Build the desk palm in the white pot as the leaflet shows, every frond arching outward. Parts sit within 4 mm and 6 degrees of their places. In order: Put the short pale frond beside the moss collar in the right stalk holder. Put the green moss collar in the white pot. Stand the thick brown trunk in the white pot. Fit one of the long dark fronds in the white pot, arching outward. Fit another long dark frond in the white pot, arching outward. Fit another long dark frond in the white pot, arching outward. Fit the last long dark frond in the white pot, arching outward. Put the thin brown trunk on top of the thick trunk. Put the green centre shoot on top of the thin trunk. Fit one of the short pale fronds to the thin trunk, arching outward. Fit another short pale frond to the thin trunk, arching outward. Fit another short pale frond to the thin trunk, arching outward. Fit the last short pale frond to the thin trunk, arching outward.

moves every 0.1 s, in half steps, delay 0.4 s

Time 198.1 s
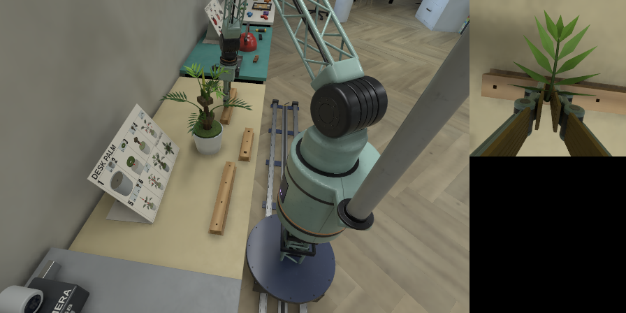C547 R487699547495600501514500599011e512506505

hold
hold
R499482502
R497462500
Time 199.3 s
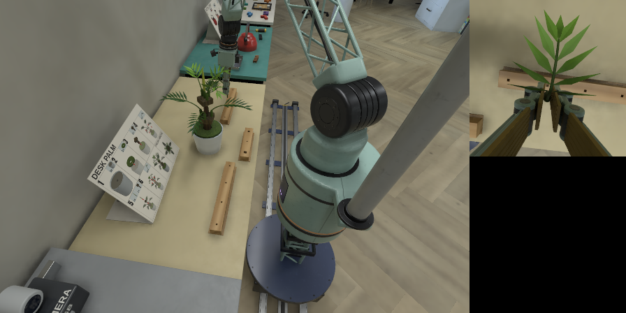C547 R487677546494600503513498599011e517489493

R490396460503488500500
R489400456503486500500
R487400452502486501500
R483402449503484502500
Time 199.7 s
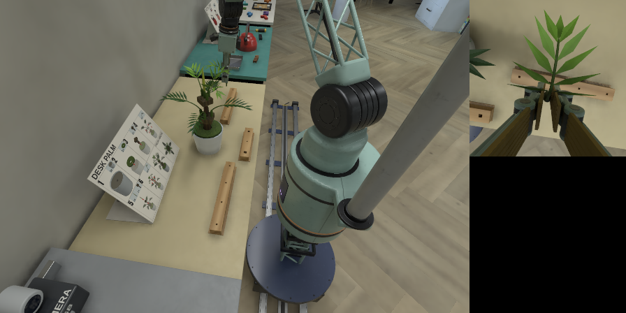C547 R486655540492599507507494600011e523472478

R483406444502484501500
R481408440502484501500
R479412436502482501500
R476418429502480501500
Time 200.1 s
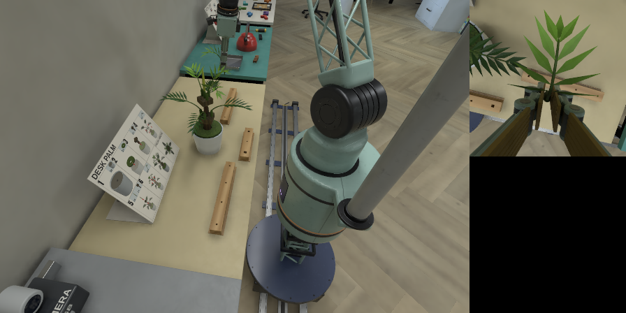C547 R484634531490599510497490599011e528457460

R473424424502478501500
R471432417500478500500
R468442410497478500500
R465452405497476500500
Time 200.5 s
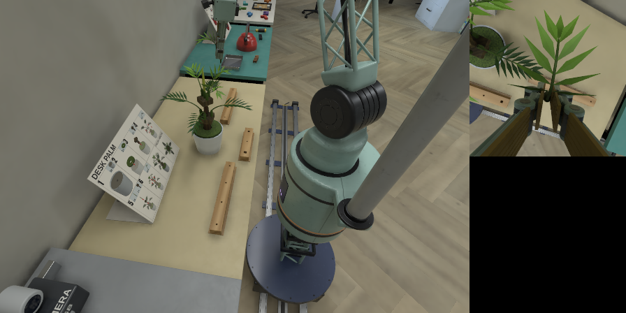C547 R480615519488598513486486598011e535446441

R466466400496474499500
R466480396492472497500
R465500395491472495500
R465518395489474491500
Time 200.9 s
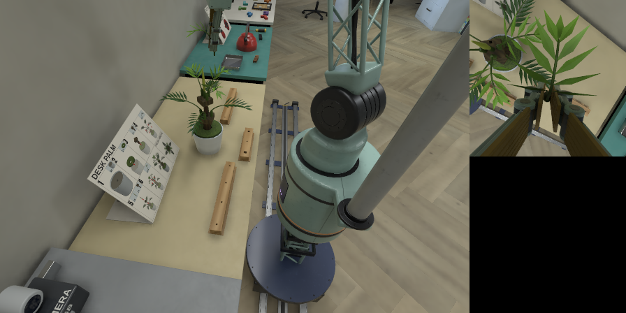C547 R474600503486598514472483594011e541438422

R470540401486476489500
R475558415484478488500
R484576445486484492500
R492584474489492494500
